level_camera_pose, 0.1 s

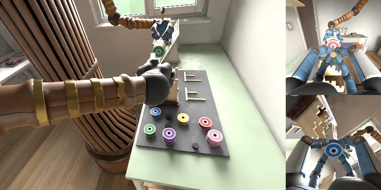R 21 325 503, 7 43 90, -6 -90 44, 51, tips 0 -34 179, 35 0 179, 0 37 179, -35 1 178. L 66 264 721, -18 -2 -98, -69 -71 14, 16, tips 0 18 178, 18 0 178, 0 -18 178, -18 0 178. Base. Camera 602, -7 66 75, 99 11 0
R505581376507543590494410544051t500500500i500500500m500500500r500500500 L516566430482498402431429514016t500500500i500500500m500500500r500500500 B500500500

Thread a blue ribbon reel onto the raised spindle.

R506574376512523597498403524036t500512494i484500493m500481492r518500492 L516566430482497402431429515001t501486492i476499485m502522486r521498488
